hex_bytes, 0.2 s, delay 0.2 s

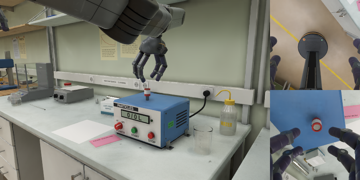R 57 111 898, -15 96 22, -87 -2 -49, 57, tips 22 -38 176, 22 37 176, -22 37 176, -22 -37 176. L -503 -89 642, 0 100 0, 100 0 8, 151, tips 22 88 176, 22 -88 176, -22 -88 176, -22 88 176. Camera 1270, 0 19 98, 100 2 0

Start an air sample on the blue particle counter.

8008008008008008009DD800800800800800800800800800800800800800800800800800800000800800800800800800800800800800800800
